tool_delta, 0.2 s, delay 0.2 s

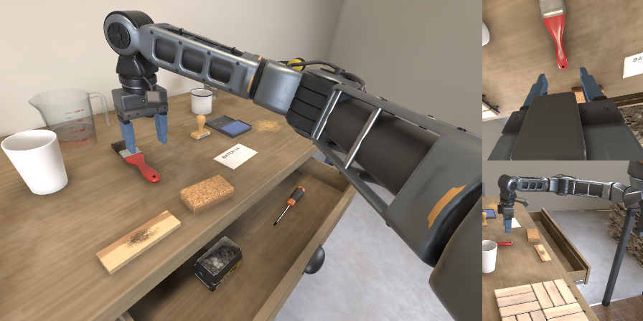R -187 298 483, 1 100 -1, 71 0 70, 65. Camera 562, 6 56 83, 99 -10 0

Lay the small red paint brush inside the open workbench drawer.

R501499531500500501492
